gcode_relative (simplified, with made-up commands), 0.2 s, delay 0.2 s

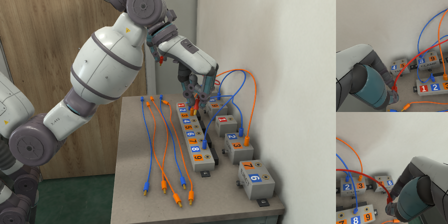R 724 -400 1059, 4 6 -100, 73 -68 -1, 0, tips 20 44 153, 24 72 156, 9 56 79. L 699 -9 1060, 4 -5 -100, -96 -27 -2, 0, tips 20 -44 153, 24 -70 155, 9 -56 79. Camera 537 -1015 1372, 16 87 -47, 98 -19 -2

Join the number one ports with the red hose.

T1 G91 G1 X36.8 Y27.7 Z-7.1 A5.9 B-5.0 C-0.3 S0.0
T1 M100 (thumb) 0.9 3.0 -2.0
T1 M100 (index) 0.2 -3.3 -2.0
T2 G91 G1 X21.2 Y-8.7 Z-8.7 A-7.1 B-1.7 C0.1 S0.0
